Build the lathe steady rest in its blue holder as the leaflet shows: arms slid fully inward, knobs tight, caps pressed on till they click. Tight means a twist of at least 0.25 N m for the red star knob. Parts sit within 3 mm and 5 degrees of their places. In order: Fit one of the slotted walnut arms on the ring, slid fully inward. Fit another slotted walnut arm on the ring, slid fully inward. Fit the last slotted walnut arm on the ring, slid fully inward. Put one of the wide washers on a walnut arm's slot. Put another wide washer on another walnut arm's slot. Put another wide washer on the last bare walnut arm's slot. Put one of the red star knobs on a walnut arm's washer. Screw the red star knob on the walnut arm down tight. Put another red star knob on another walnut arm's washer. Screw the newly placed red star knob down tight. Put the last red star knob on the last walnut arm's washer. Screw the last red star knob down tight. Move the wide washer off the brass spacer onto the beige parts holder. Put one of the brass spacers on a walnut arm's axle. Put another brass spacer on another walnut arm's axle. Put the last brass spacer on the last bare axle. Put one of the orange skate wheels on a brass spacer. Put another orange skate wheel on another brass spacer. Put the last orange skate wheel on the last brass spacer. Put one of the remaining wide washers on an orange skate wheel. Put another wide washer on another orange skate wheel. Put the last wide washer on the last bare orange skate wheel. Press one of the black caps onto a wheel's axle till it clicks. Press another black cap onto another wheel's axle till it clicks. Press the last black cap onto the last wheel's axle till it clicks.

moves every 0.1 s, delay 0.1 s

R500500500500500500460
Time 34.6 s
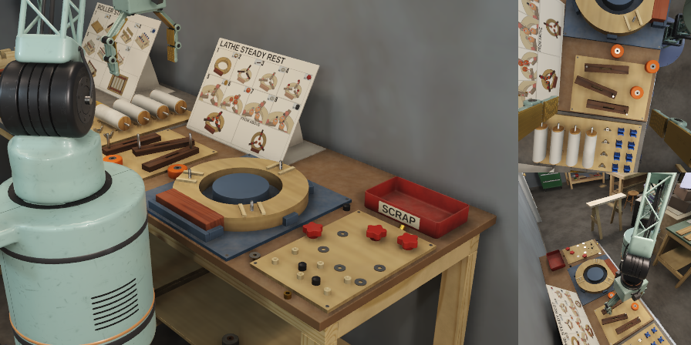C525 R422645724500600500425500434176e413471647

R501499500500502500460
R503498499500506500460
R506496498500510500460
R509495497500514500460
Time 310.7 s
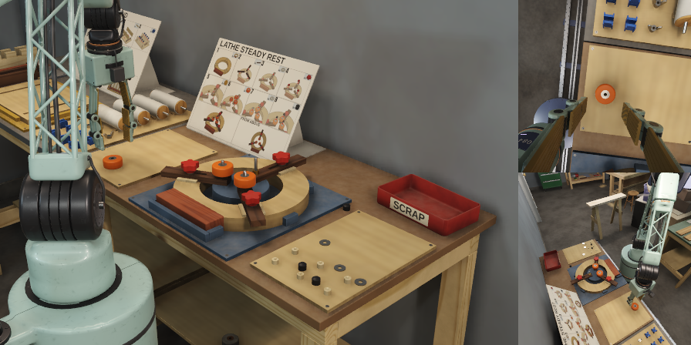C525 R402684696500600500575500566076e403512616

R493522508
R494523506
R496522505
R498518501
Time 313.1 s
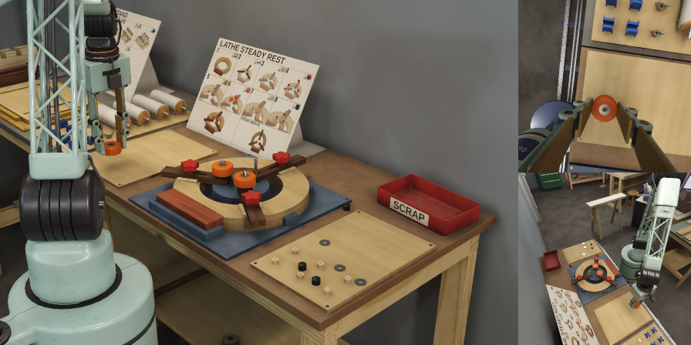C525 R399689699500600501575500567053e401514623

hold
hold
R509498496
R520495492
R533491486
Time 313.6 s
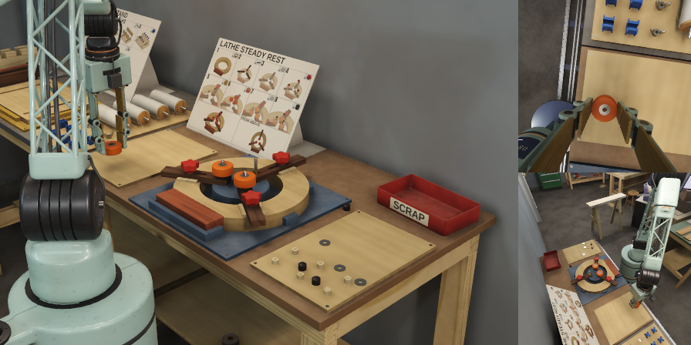C525 R400689698500600500574500567053e402514622

R542488482
R548487480
R549487480
R550488479
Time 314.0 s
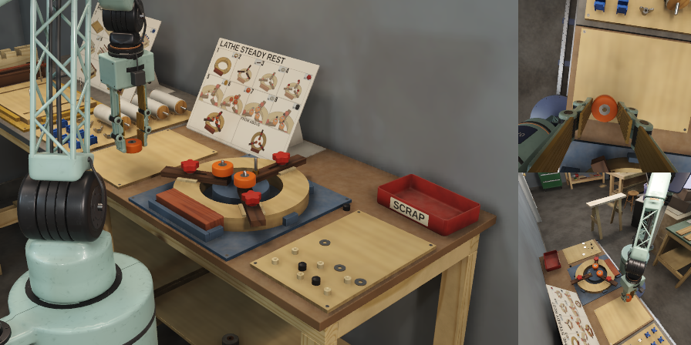C525 R420683690497600502574501567053e412510610

R550487478
R550487478
R549487479
R550488479
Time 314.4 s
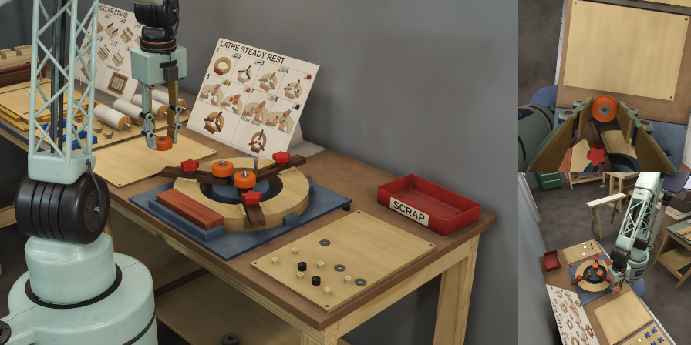C525 R441678681497600502574501567053e418508601

R550488479
R550487478
R550487479
R550488479
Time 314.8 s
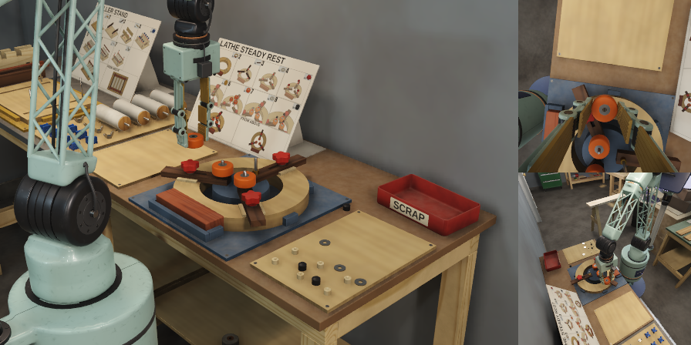C525 R460673673497600502574501567053e422507596

R549488479
R550488479
R550491480
R545503482
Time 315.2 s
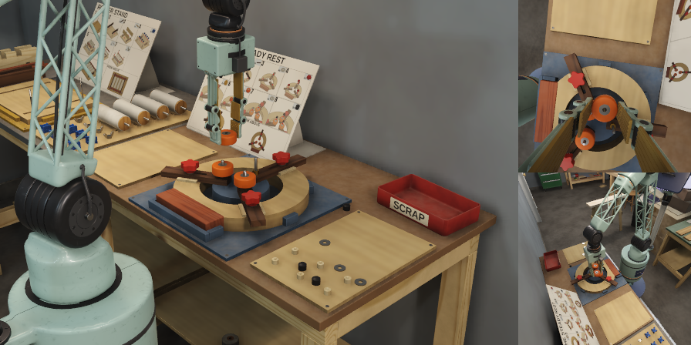C525 R482667664497600502574501567053e428507592

R537514484
R523520491
R508519497
R500512500
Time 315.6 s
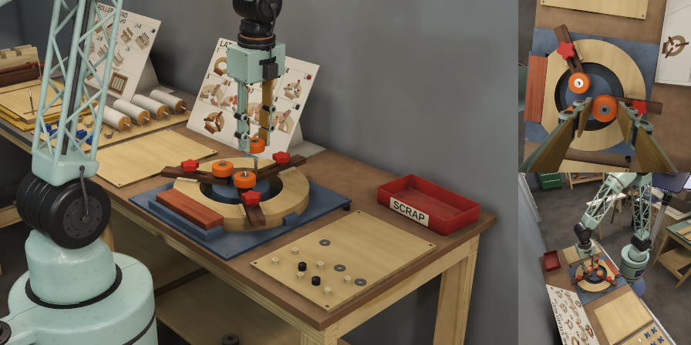C525 R498671658497600501575501567053e437509594

hold
hold
hold
R501504501
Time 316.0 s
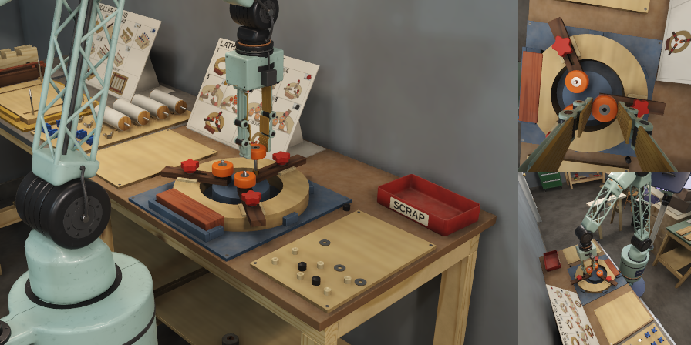C525 R498674658500600500574500567053e437510596

R501507501
R500506500
hold
hold
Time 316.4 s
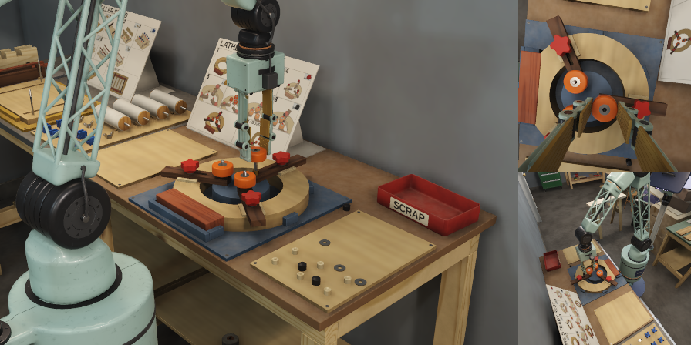C525 R498677658499600500575500567053e438510597

hold
R500509500
R500517500
R501519501
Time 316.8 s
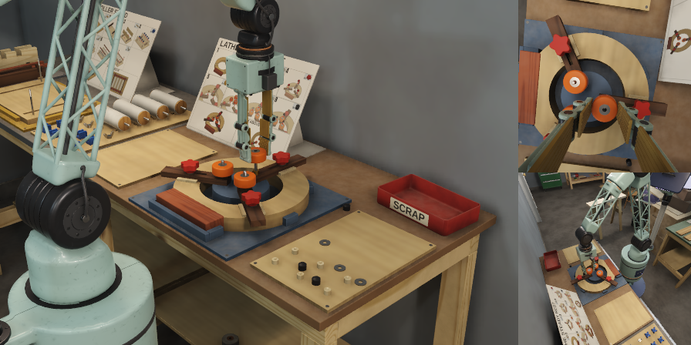C525 R498678657500600500575500567053e439510598

R500514500
R500508500
hold
hold
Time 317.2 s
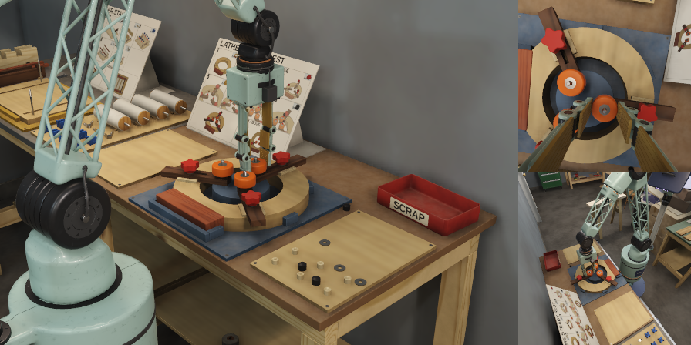C525 R498684658500600500575500567053e442512601

hold
hold
R500500500500500500515
hold
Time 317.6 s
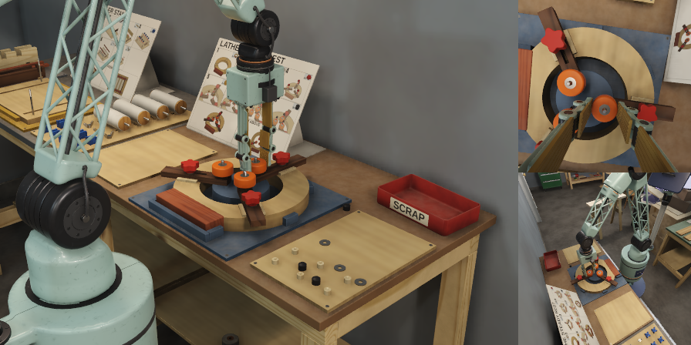C525 R498684658500600500575500567053e442512601

hold
hold
R500498500
R500490500
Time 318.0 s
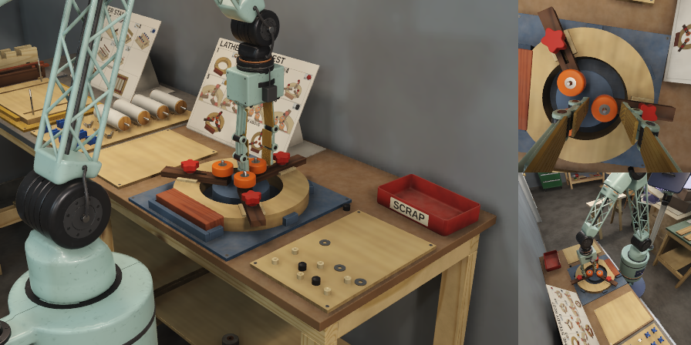C525 R498684658500600500575500567068e442512601

R500481500500500500471
R502471497503501502500
R504468493507503504500
R509475484510504505500
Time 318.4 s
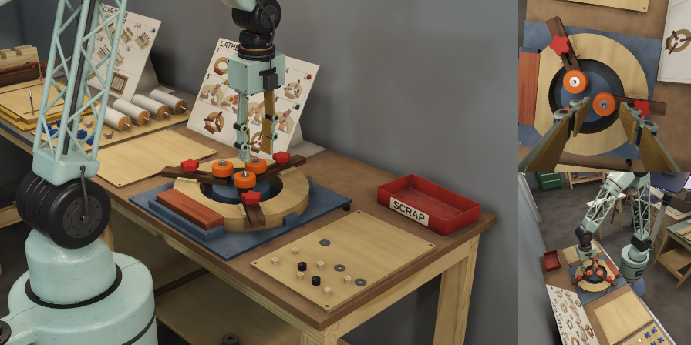C525 R498674657498600504575499566058e438510596

R513489477511504505500
R516499472511504505500
R516504470510504505500
R518507470509504505500
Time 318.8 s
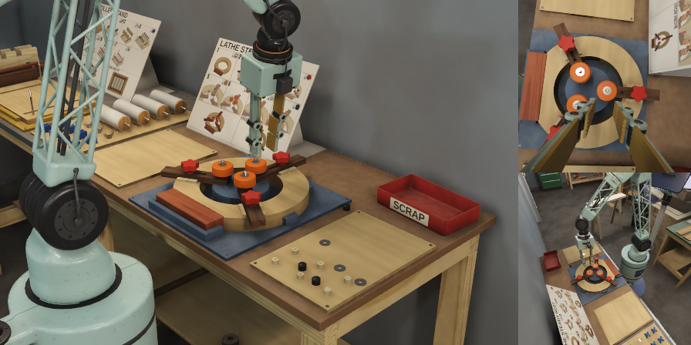C525 R504670647492597521579494560039e437507584

R518509470508504505500
R517509469507503504500
R516509470507503504500
R517509470507503504500
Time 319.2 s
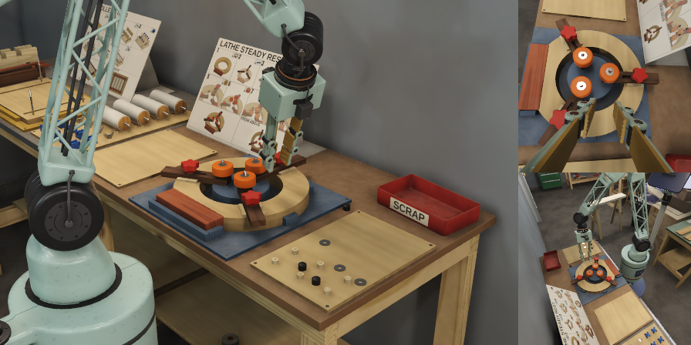C525 R513674632485592537583492555039e449510576

R518510468507504505500
R518511467508504506500
R519510466508503506500
R520510466508503506500
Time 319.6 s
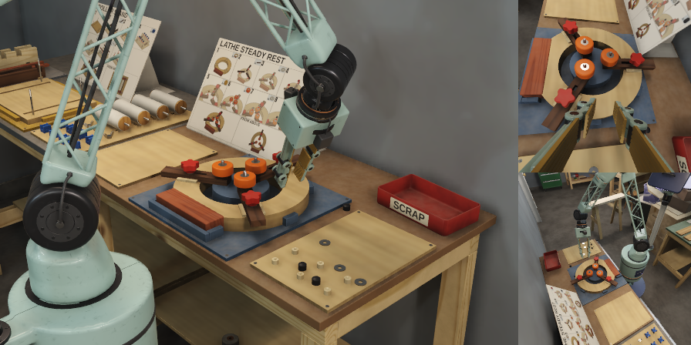C525 R520677619481585549587492549039e460513570

R521511464509503507500
R522512461510503507500
R524513459510504508500
R523513457511504509500
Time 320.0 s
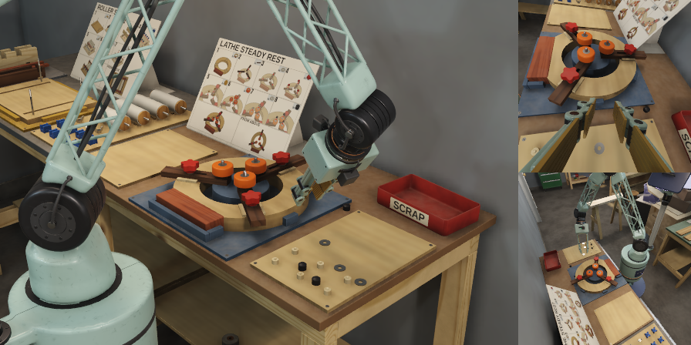C525 R530683601475573564590494543039e485524553

R524513457511503509500
R523512460511503508500
R519511467509502507500
R513508476506501506500
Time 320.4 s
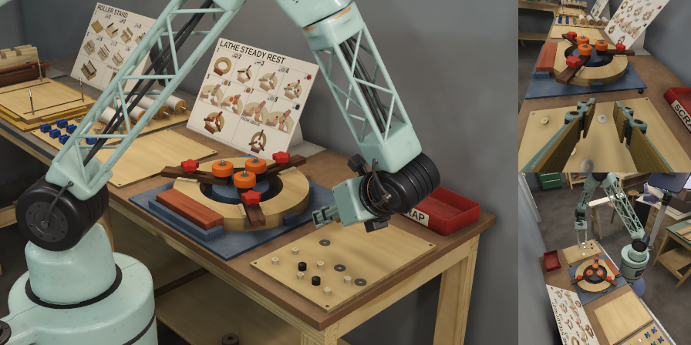C525 R540687583470557576593498538039e504540535

R507505487503501504500
R503502495
hold
R500500501
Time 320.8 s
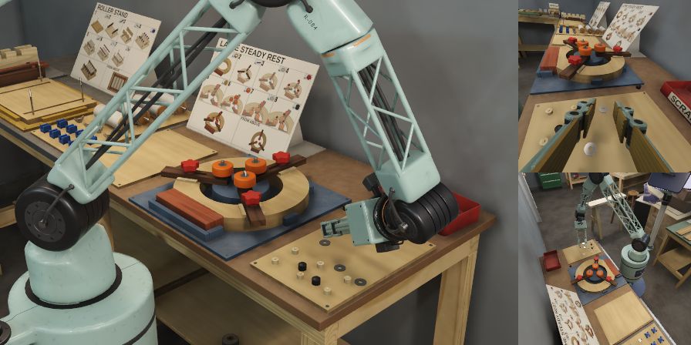C525 R542689579469554578593500537039e508544531

hold
R498502504
R495505513
R492509521
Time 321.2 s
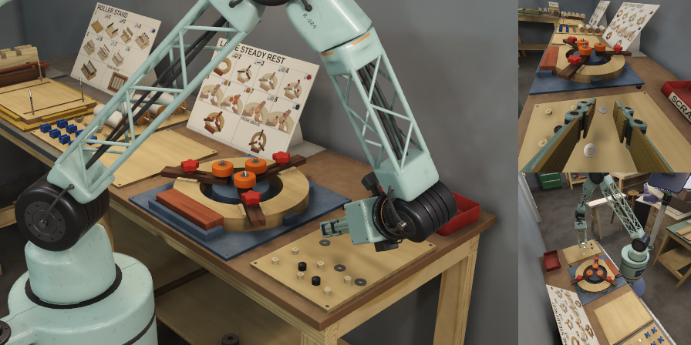C525 R542689581469554578593500537039e507544531

R489513527
R490517524
R494518515
R498517504
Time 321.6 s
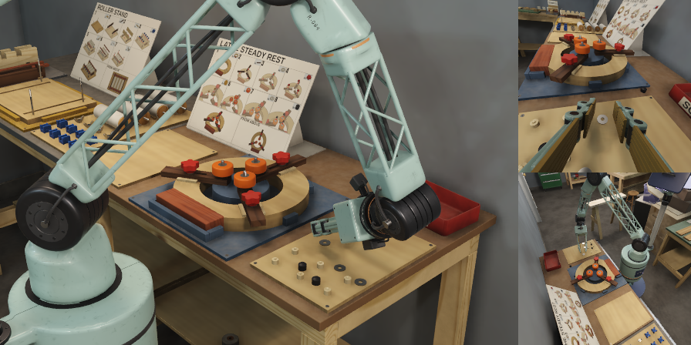C525 R537697591468554578593500537039e511546537

R500515500
R500511500
hold
R499502500499500499490
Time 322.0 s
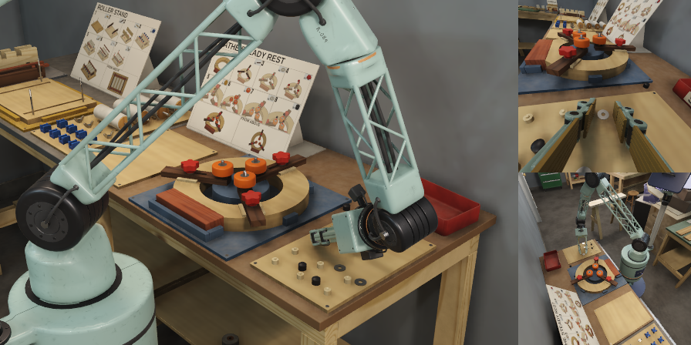C525 R538701591469554578593500537039e514549536

R500502500499500500490
R500502500499500500490
R500502501500500500492
hold
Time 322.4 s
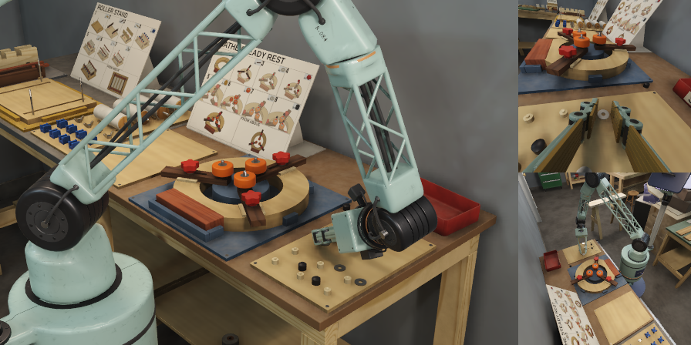C525 R537701591469554578593500537026e514549537

hold
R500501500
R500496500
R500489500
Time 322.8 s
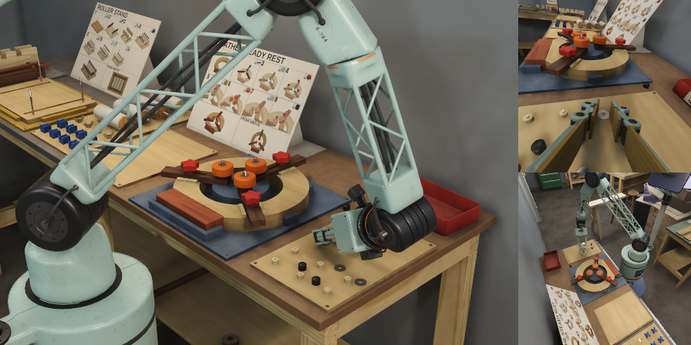C525 R537701591469554578593500537024e514549536

R500482500
R500478500
R500481500
R500486500
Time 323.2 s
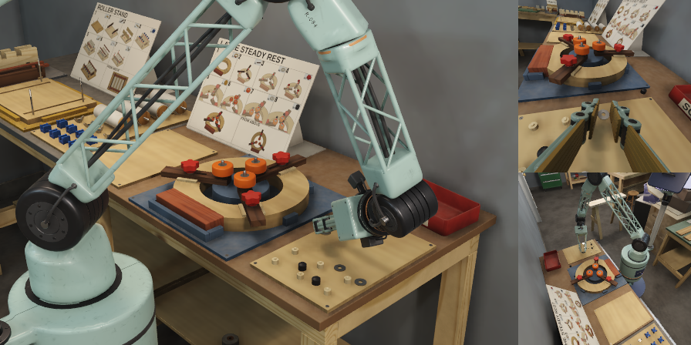C525 R537692591469555578593500537024e508542538

R500493500
hold
hold
R500500500
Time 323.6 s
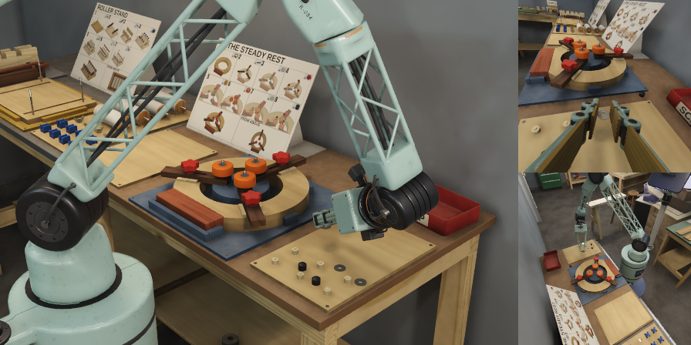C525 R537690591469554578593500537024e506541538

R500499501
R495497506500498500500
R488493512500497500500
R480488520499496500500
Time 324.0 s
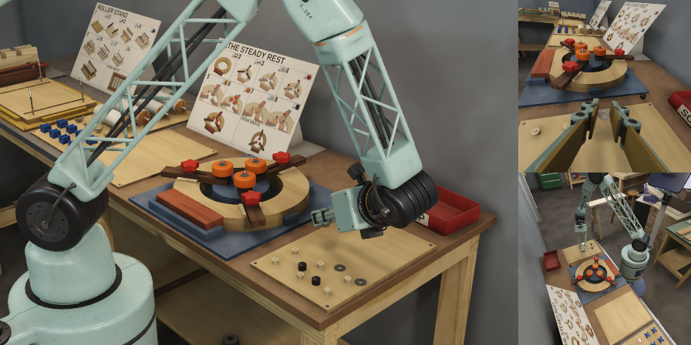C525 R535689594467554577592500539024e506540540

R473484526499495499500
R469482532499494499500
R467481533500493500500
R467480534500493501500
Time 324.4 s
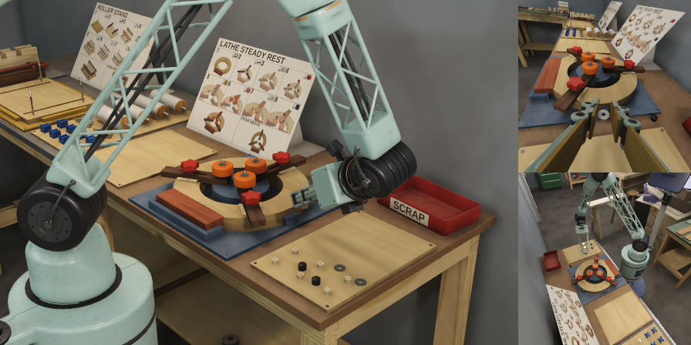C525 R522681607462556573588500547024e496532551

R467480534500493501500
R467480533501492501500
R466480533502492501500
R467481533502493501500
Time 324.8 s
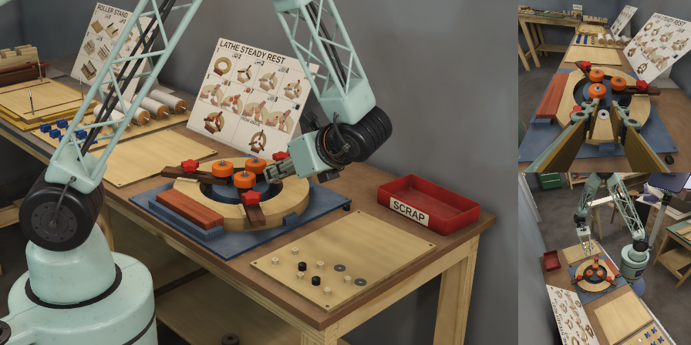C525 R507673622454557568583500556024e485524563

R466483533502493501500
R470495531502492502500
R475509525502492502500
R486517515502494502500
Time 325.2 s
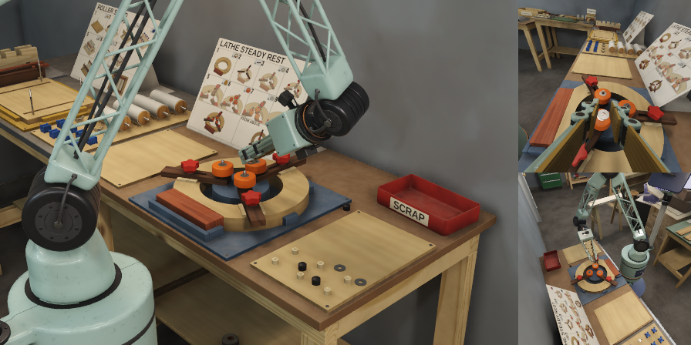C525 R495670634447556563577500564024e479521571

R494517505
R501511500
hold
hold
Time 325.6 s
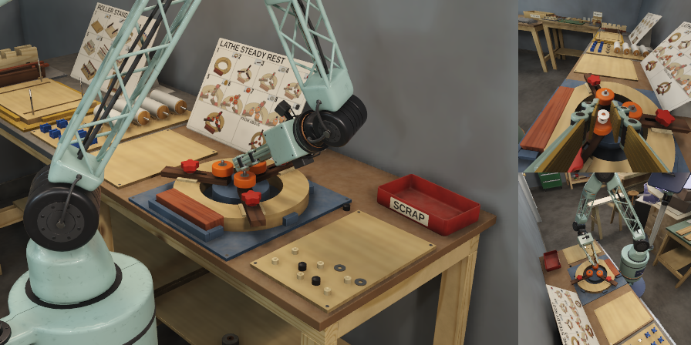C525 R493675636444554562574501567024e486525575

R500500500
hold
R500503500
R500506500
R500508500
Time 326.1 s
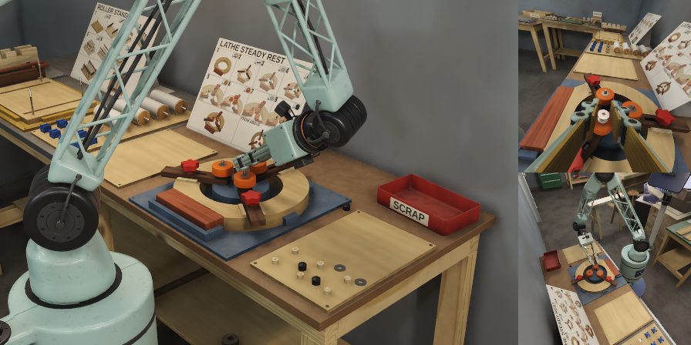C525 R493676636444554562574500567024e486525575

R500508500
R501506500
hold
R501500499500500499500
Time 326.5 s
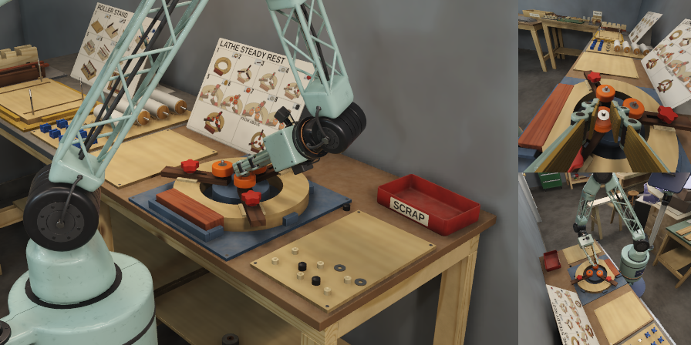C525 R493679636444554562574500567024e489527575

hold
R500499500500500500510
hold
R500500500
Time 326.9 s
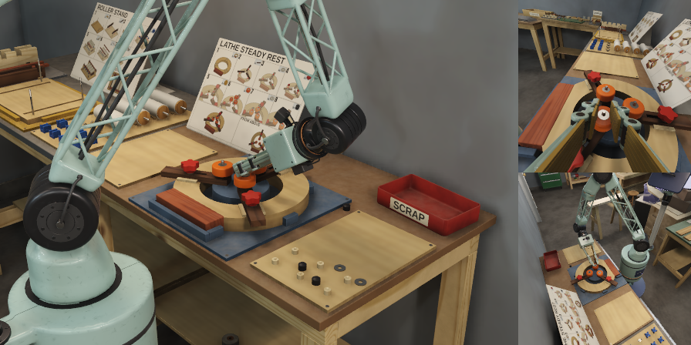C525 R493679636444554562574500567024e489527575

hold
R500499500500500500505
R500491500
R501483499
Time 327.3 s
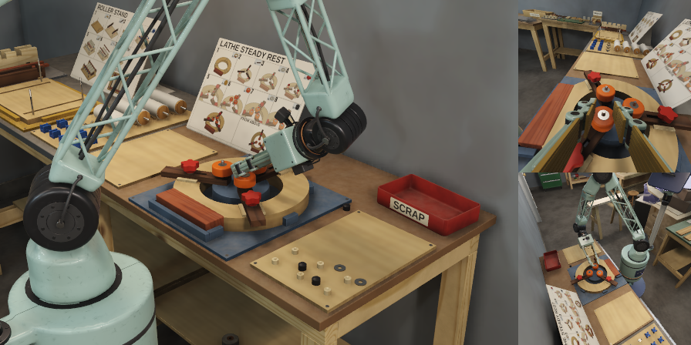C525 R493679636444554562574500567039e489527575

R508477490500497499500
R518477479500495499500
R526488469500494500500
R530502463500494501500
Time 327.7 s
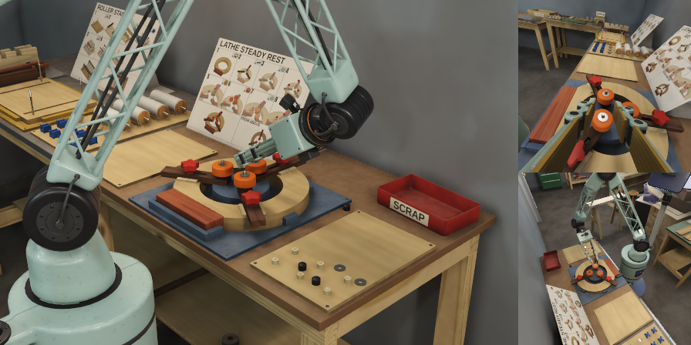C525 R498669630442556560571499570039e483524571

R532510461500494501500
R532512461500494501500
R532513461499495501500
R533514461499495500500
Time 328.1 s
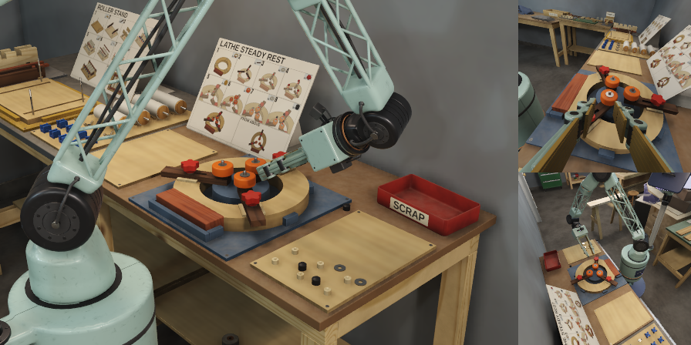C525 R512673613438555555566499575039e497532563

R532513460499494500500
R532513461499494500500
R532513461499495500500
R531513461499495500500
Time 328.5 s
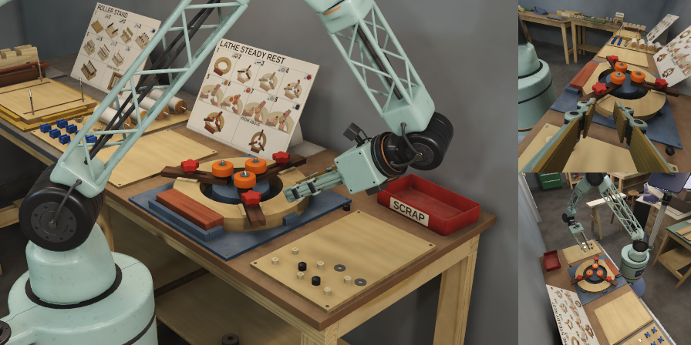C525 R526678596434555550560500580039e509541556

R532513460500494500500
R532513460500494500500
R532514461499495500500
R532514462499495500500
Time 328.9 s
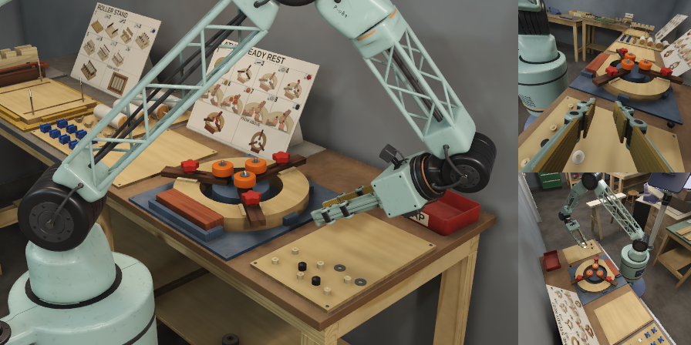C525 R540683579430555546554499584039e520552548

R530513463500495500500
R527511466500495501500
R521509474
R514507482499497500500
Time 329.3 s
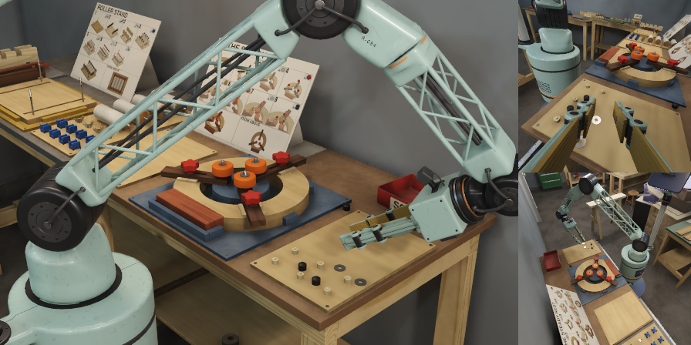C525 R553687564427554542549500587039e529563542

R506504491
hold
hold
R500500500500500500500
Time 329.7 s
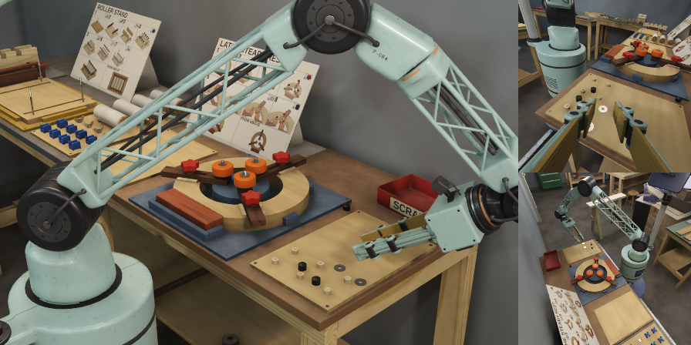C525 R556689560426554540547500588039e530565541

R499500500
R492504504
R484507509
R477512512
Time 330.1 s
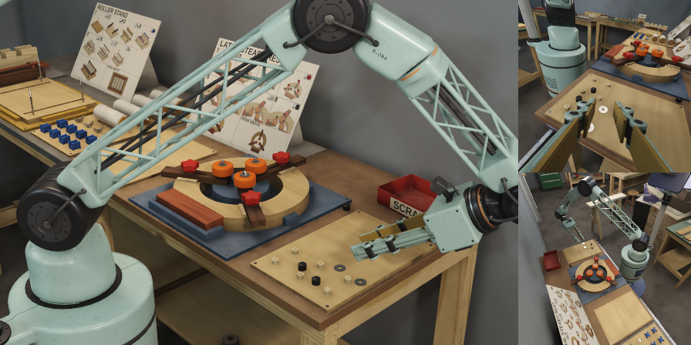C525 R554689561426554540547500588039e530565541

R474515513
R481517510
R492518504
R499517500
